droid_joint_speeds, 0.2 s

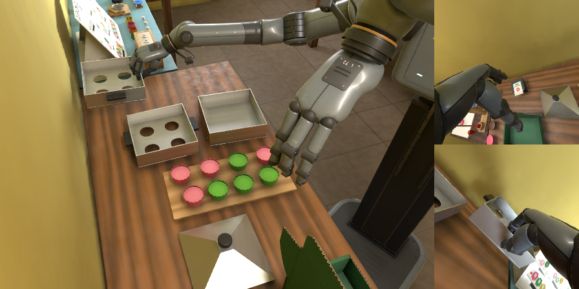R joints -8 53 30 62 69 -29 -37, 417 -834 109, 29 -34 -89, 86 -31 40, 0, tips 16 38 123, 24 53 125, 6 53 123, -13 53 121. L joints 107 34 -68 69 -105 87 -122, 603 -80 470, 0 0 -100, -100 0 0, 96, tips 17 13 122, 29 -106 123, 6 -107 125, -18 -107 121. Torso joints 716. Base. Camera 948 87 840, -48 -49 -72, -71 70 0

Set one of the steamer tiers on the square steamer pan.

[-0.52, 0.10, 0.56, 0.24, 1.22, -0.66, -1.25, 1.00, 0.000, 0.000, 0.000, 0.000, 0.000, 0.000, 0.000, 0.000, 0.000, 0.000, 0.000, 0.000, 0.00, -0.02, 0.00, -0.04, 0.00, -0.01, -0.02, 0.00, 0.000, 0.000, 0.000, 0.000, 0.000, 0.000, 0.000, 0.000, 0.000, 0.000, 0.000, 0.000, 0.000, 0.000, 0.000, 0.00]
